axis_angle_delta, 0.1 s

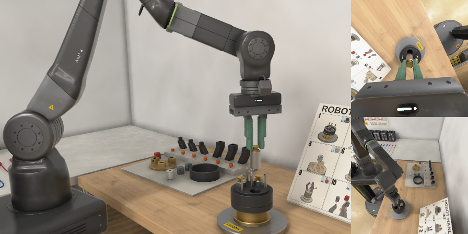R 390 -423 217, 0 0 -100, -77 64 0, 17. Base. Camera -393 -896 466, 72 67 -19, 67 -74 -4

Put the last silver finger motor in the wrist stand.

position: -0.1 0.1 -0.6; gripper: 0.0
base: 0.0 0.0 0.0
